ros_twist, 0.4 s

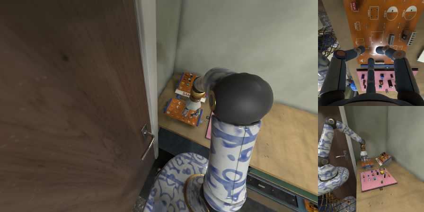R 438 175 66, -1 0 -100, 85 -52 -1, 30, tips 0 -25 147, 19 11 146, -19 11 146. Base. Camera 6 183 677, 53 25 -81, 43 -90 0

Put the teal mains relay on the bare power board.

twist: {linear: {x: 0.049, y: -0.281, z: 0.001}, angular: {x: 0.01, y: 0.00, z: 0.02}}
gripper: {position: 0.028}
thumb: {thumb_x: 0.000, thumb_y: 0.000, thumb_z: 0.000}
index: {index_x: 0.000, index_y: 0.000, index_z: 0.000}
middle: {middle_x: 0.000, middle_y: 0.000, middle_z: 0.000}
cmd_vel: {linear: {x: 0.000, y: 0.000}, angular: {z: 0.002}}
